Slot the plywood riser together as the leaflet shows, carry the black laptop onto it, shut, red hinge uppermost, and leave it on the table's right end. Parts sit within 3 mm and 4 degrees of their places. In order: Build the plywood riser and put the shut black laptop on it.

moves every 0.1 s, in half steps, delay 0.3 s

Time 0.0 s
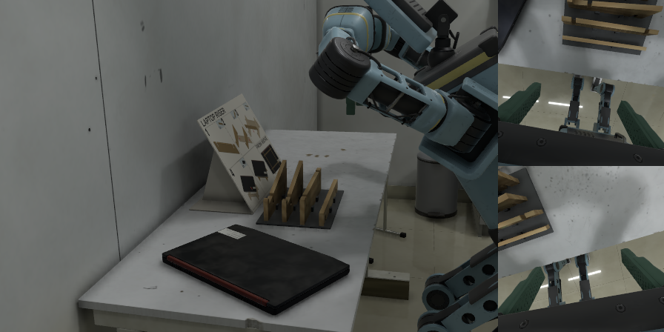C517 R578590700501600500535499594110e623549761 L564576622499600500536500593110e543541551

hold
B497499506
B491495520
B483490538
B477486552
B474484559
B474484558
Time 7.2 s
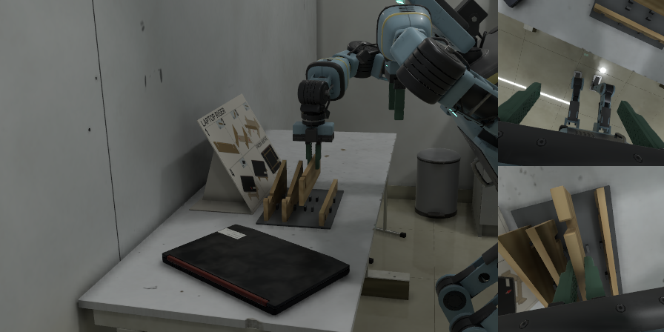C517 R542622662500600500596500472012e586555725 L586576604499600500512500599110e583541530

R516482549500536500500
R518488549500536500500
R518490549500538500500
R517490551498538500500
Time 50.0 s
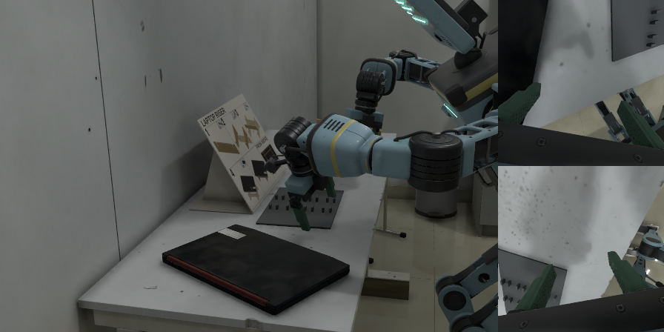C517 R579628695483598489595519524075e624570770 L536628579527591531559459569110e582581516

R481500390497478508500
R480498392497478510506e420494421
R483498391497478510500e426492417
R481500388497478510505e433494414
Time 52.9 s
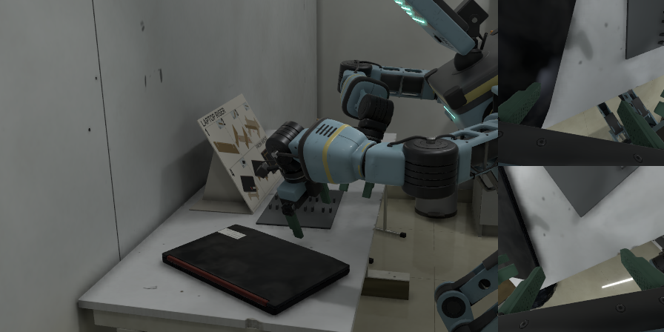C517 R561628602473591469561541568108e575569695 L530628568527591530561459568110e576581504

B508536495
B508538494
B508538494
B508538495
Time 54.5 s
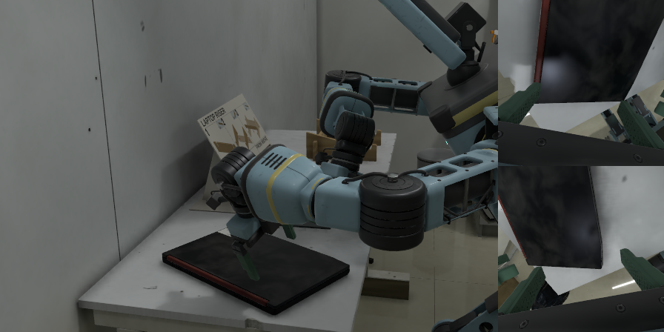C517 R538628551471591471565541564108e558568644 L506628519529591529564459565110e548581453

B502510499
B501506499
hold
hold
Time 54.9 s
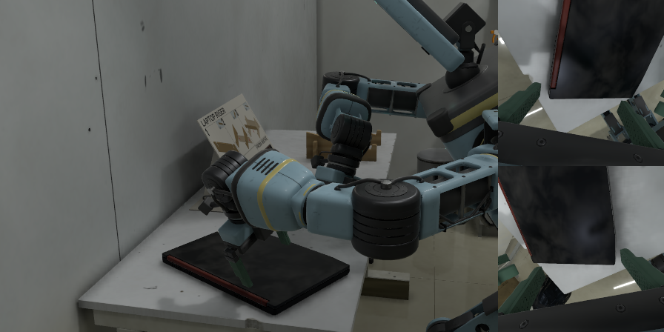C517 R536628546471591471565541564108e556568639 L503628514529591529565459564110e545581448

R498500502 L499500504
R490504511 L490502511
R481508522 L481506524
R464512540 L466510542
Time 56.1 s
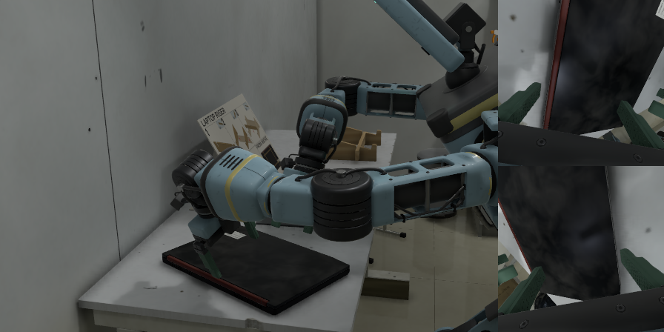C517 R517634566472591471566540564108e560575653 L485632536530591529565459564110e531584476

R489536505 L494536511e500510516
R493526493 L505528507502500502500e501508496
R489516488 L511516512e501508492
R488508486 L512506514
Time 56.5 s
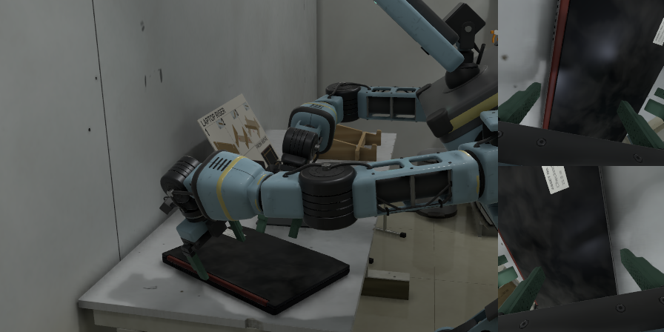C517 R511642571472592471566540564108e561579655 L480639543529591529565459564110e530586487

R486502486 L514502514
R486498486 L516500514
R482498483 L520498519
R482496483497500506500 L522498519
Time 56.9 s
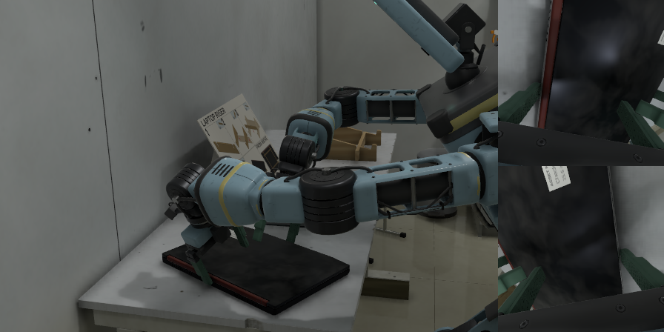C517 R509644569473592472566539564109e560581652 L482642545528592529565460564110e530587485

hold
hold
hold
R487490480490504511500e499494496 L524492519505504491500
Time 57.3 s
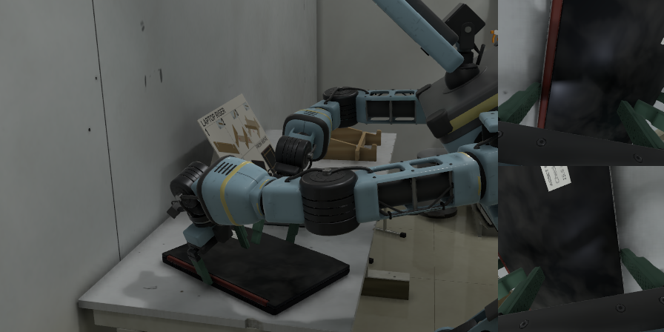C517 R509644569476594475568535565110e559580650 L482642545525593527567463565110e530587484

R491488475490508511500e499492496 L526490520505510491500
R505486464490518511500 L532490520505520491500
R518486454490528511500 L535490523507530491500
R525486447488534511500 L539490523507536491500
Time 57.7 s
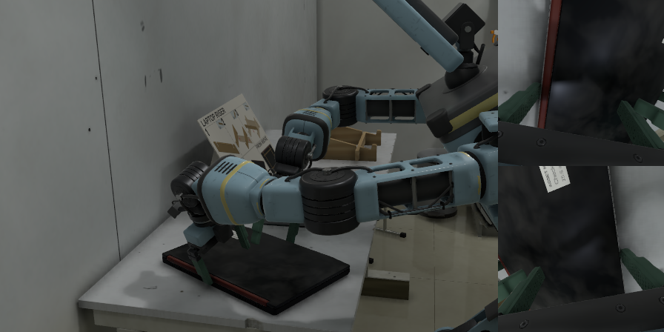C517 R509644569475594476569534563110e558579649 L482642544526593526568463564110e530587484

R523486449488536511500 L541490526507540491500
R519484450490538513500 L543490524507540491500
R517484450490538513500 L545490524509540491500
R515484452490538513500 L547490523507542491500
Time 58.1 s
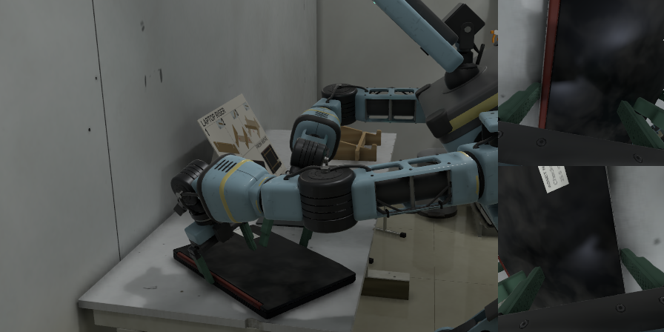C517 R516645563470594483581534549110e557578644 L485642544531593518579464549110e530587488

R510484455490540513500 L550492519505542491500
R508482459492540513500 L552492519506540489500e498494512
R503484464494538513500 L550494515506536489500e499498508
R494486473494528513500 L545496514504528488500
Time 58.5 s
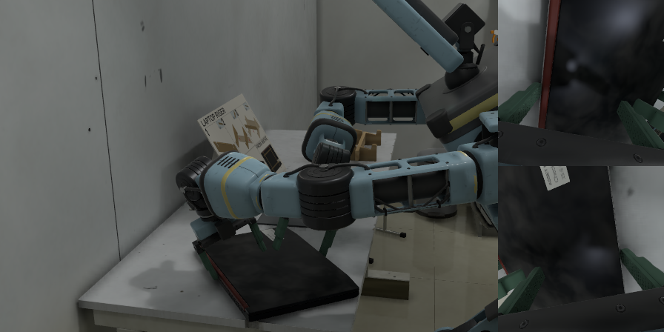C517 R525645555467594491590534527110e555578635 L490642545534593510590464527110e530587490

R484488484496518514500 L539500511504518488500
R477488493496512514500 L533500511504512488500
hold
hold
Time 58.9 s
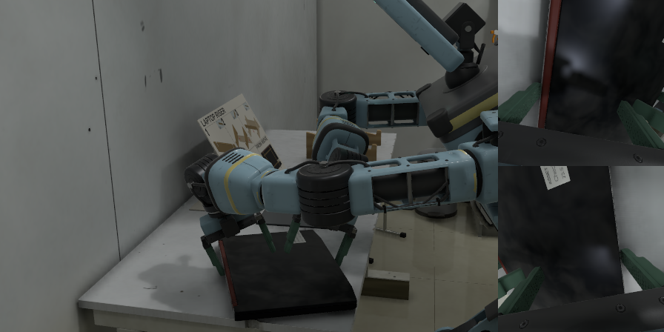C517 R530645550466594498593535511110e553579627 L494642546535593504593464510110e529586490

hold
R478492501497504510500 L521496507501504490500
R486494500497502508500 L513498506501502494500
R496496501499502506500 L506498503501500496500
R504500503499502504500 L496500501500500498500
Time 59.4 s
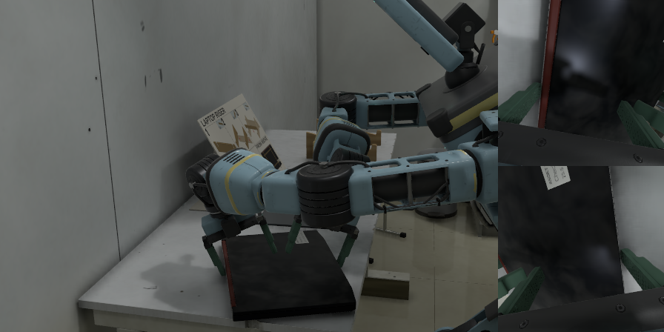C517 R530645549466594498593534509110e553580627 L494642546535593504593465509110e529586490

R514500502500500502500 L488500500
R520500503 L482500498
R512500502 L488498498
R504500501 L496498499
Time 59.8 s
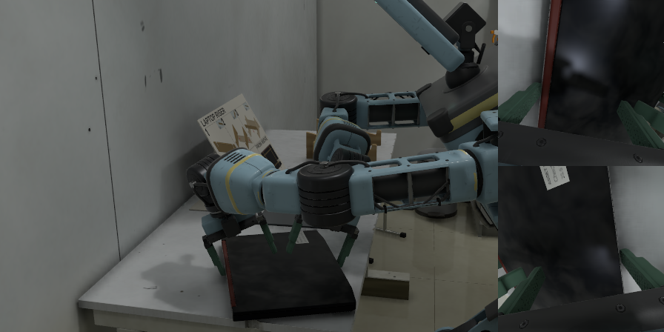C517 R531645549466594498593534509108e553580627 L493642546535594503593465509110e529586492

hold
hold
R500484500 L498484500
R500466500 L498466500
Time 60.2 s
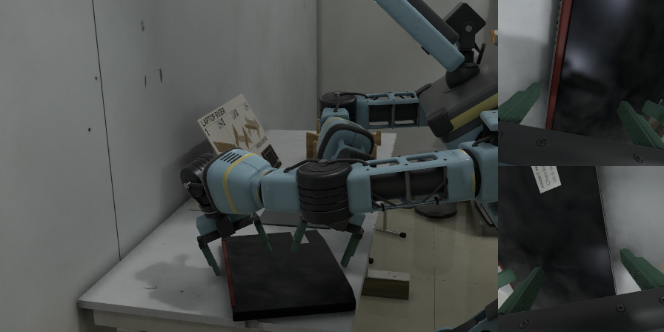C517 R533645550465594498593535509108e553580627 L491642546536593503593464509110e529586494

R499452504500494500500 L501452496500494500500
R501450508502486500500 L501450492496486499500
R502464514506478501500 L500464486494476499500
R501484520508470501495 L501486480492468499500e502486470
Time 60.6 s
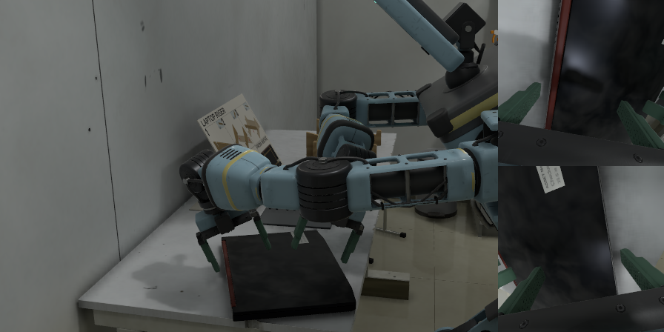C517 R533640550465594497593535510108e554577628 L491638546536593504593464509110e529584493

R501496522508466499500e506484533 L499498478492464499500
R501500522508464501497 L499500478492464499500
R501500522508464501500 L501502478494464499500
R501502524508464501497 L501504478492464499497
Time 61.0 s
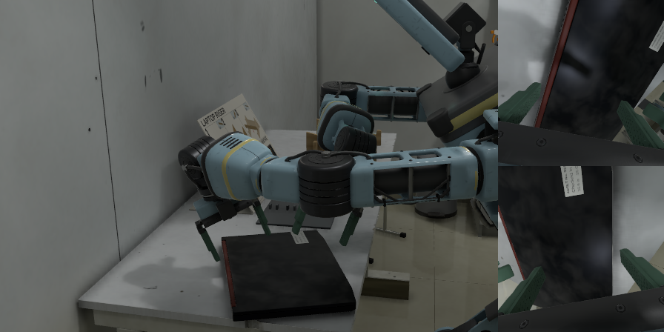C517 R534634553466594495589534528103e554572634 L491632542535593506589465529110e529580487

R501502522508464501500 L501504478492464499500
R501502522508462501497 L501502478492464499500
R501502524508464499500 L499502476492464499500
R503502525508464499497 L499502478492464499500
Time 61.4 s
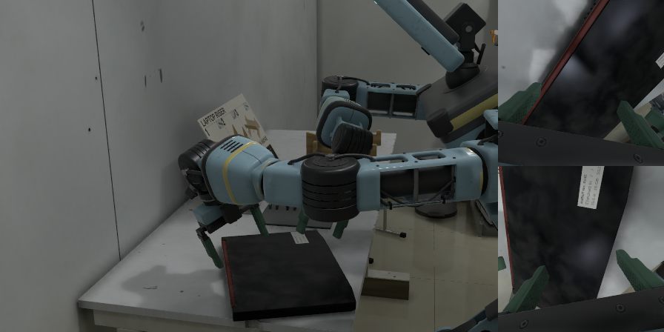C517 R534634558467594491578533553097e556571640 L491632538533594510578467554107e530581480

R503502523508464501500 L499504478492464499500
R503502523508464501497 L499502478492464499500e510492469
R503502525508464501500 L501502478494464499500
R503502525508464501497 L499502476492464499500
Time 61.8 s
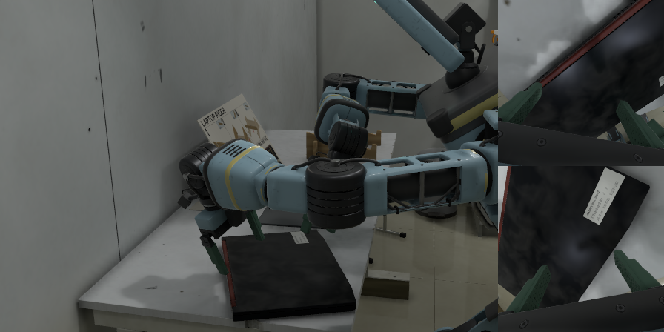C517 R534635563470594487560529575091e558570647 L491633533531594513559470575107e532581474

R501502524508464501500 L499504476492464499500
R501502522508464501497 L499502478492464499497
R503502525508464499500 L499502478492464499500
R503502525508464499497e511488520 L499502478492464499500
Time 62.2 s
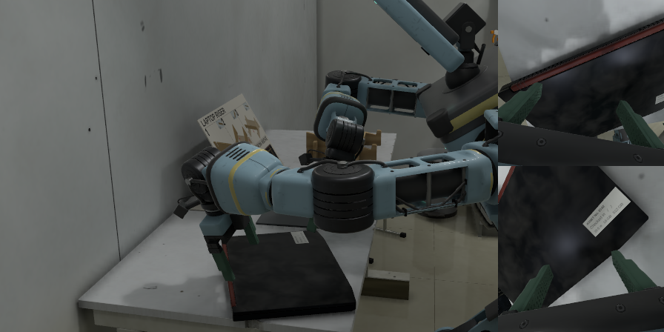C517 R535635568473595485537525589085e561569653 L491633528527595516537474589107e534580468

R503502525508464501500e511492520 L499502476492464499500
R503502525508464501497e511494520 L501502476492464499500
R503504525508464501500 L501504478492464499500
R501500524508464501497 L499502476492464499497
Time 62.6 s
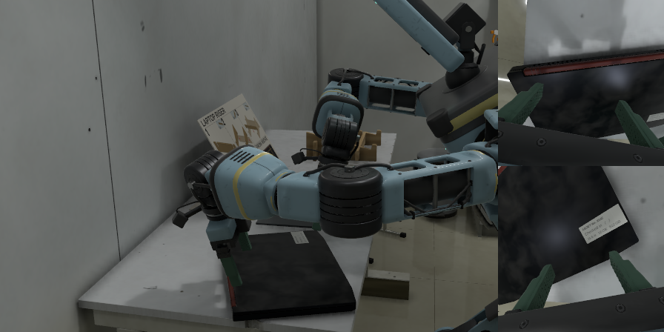C517 R535635573477596483511520597079e563568658 L491634523524596517511480597104e536580462

R503502525508464501500 L499504476492464499500
R503502525508464501497 L499502476492464499500
R503504525508464501500 L499502476492464499500e511490479
R503502525508464499497 L499502476492464499500
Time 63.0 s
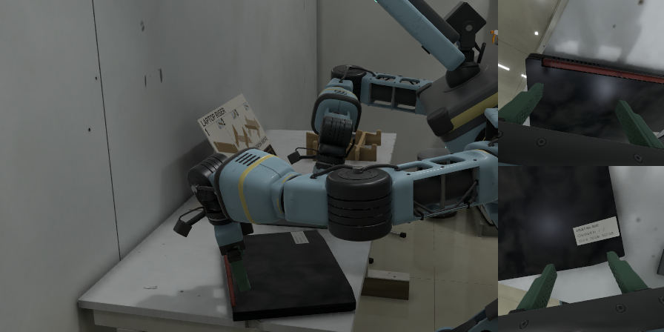C517 R536636579481597483484514598073e566567662 L491634518520596518483486598101e538579457

R502502527508464499500 L499502476492464499500
R503502525508464501497 L499500476492464499500
R503504525508464501500 L499502476492464499500
R503502525510462501500 L499502476492464501500
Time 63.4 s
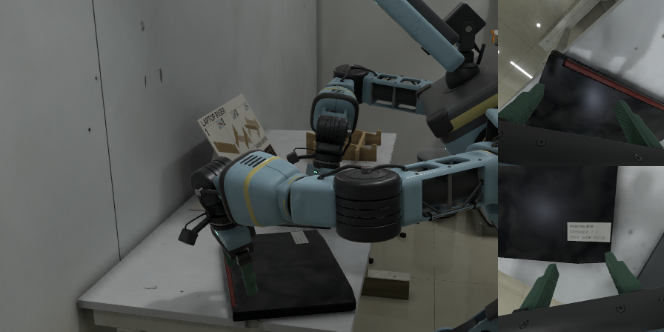C517 R537636584485597483458509590067e568568666 L491635512516597517457491590101e541578453

R503502525508464501500 L499504478494466499500
R501500522508470501496e509490511 L501502480494470499500
R502502518506476501500 L500502482494474499500
R500500514504480501500 L500502486496480499500
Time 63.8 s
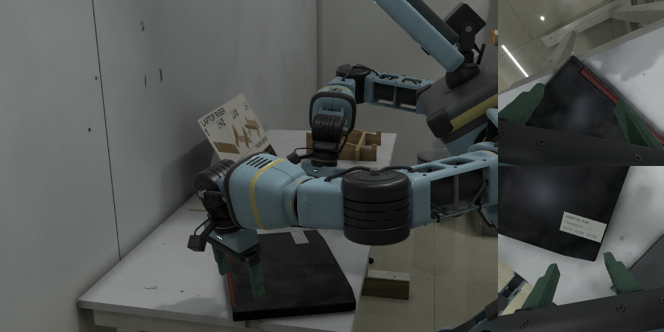C517 R537637589489598486435504576064e570568669 L491635507512598515435496576101e543577449

L499502492498490500500
hold
R500500500500500500500 L500500500
hold
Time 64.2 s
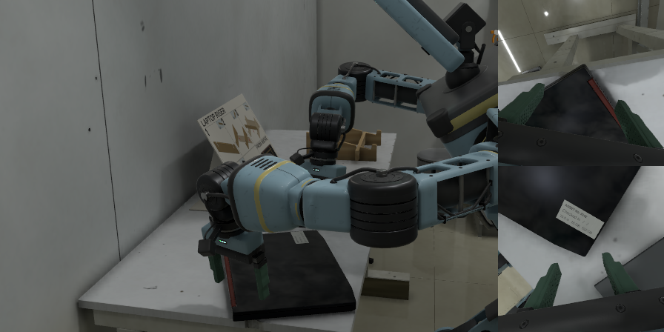C517 R537637593491599487423501564060e571567670 L490636504510599514422499563101e544577448

R500502500 L500502500
R500514498 L500512500
R501526496 L500526498e500502500
R499536496 L500536498
R499542496502498500500 L500538500
R499542496 L502540500
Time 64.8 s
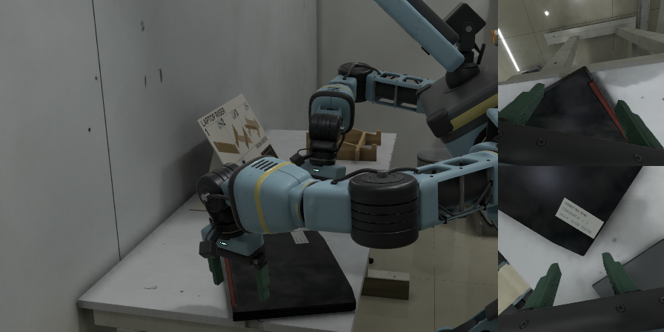C517 R537639593491599487423501563060e571569670 L490638504510599514422499563101e544578448

R499536496500500500500 L502536502
R495524493 L505526507
R489514488 L510514514
R488506484 L512506518
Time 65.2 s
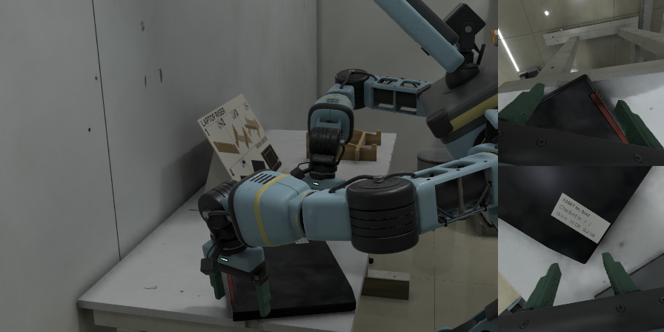C517 R537648592491599488422501563060e569574668 L491646503510599514422499563101e544581448

R490500483 L512502518
R491498481 L509500519500500500497
R489498476 L511500524
L513500526
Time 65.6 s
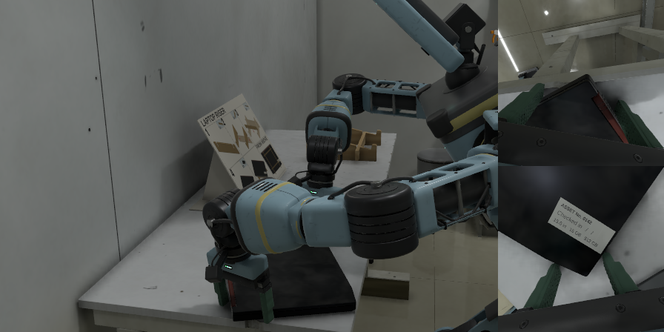C517 R535650590491599488423501563061e567575665 L492649506510599513422499563101e544582449

R489498476
hold
hold
hold
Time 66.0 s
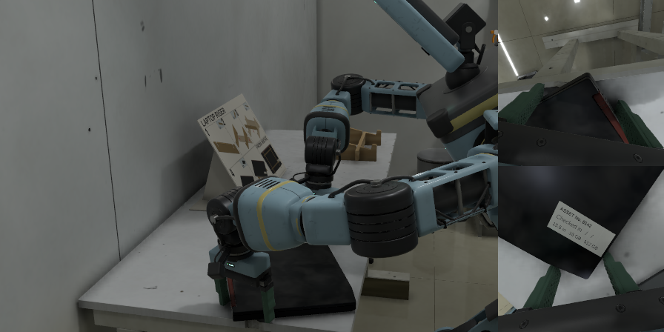C517 R535650590492599491423500564061e566575664 L492649506507599510422499563101e543582449

hold
R489488476e497492494 L513490526
R489476474 L512478528
R490452472 L510454528507502495500
R492428471489500507500 L506428529509504495500
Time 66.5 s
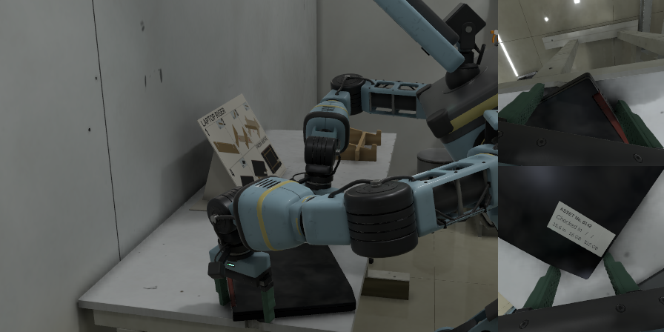C517 R535650590493599492424500564062e566574663 L492649506507599510422499563101e544581449

R497412463487504508500 L498408530509508495500e490466515
R500408458487508508500 L490402529507512495500e487456522
R498406453487510508500 L486400528506514497500
R496406453486510510500 L486400528506514497500
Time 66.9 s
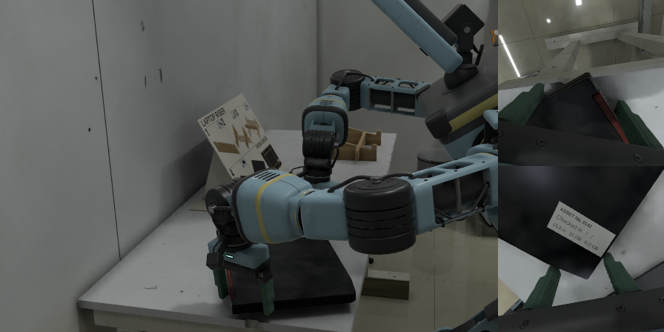C517 R535642589494599492424501565062e566568663 L492640505509599508423501564101e543577449

R496412455486510510500 L490408529509512495500
R496422457487508508500 L494420529509512495500
R493440463487504508500 L500438530509508495500
R490456468488502511500e503478494 L506456529509506495500
